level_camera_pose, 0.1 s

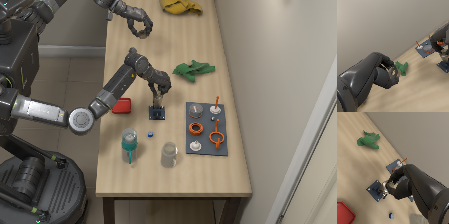R 54 1375 1414, 0 100 0, 93 0 36, 13, tips 15 33 124, 24 60 125, 6 62 125, -9 41 58, -21 40 53. L -25 1240 1623, 29 96 0, -96 29 0, 28, tips 15 -26 125, 21 -69 126, 4 -67 125, -13 -61 122, -28 -63 109. Base. Camera 2356, 5 73 69, 100 -7 0
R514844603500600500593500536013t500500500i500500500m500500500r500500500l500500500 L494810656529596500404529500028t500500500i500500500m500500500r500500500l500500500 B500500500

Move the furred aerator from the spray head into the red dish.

R514841603500600500593500536000t503523491i498487495m500488494r499500499l500500499 L494810656529596500404529500012t503477493i499516496m501508497
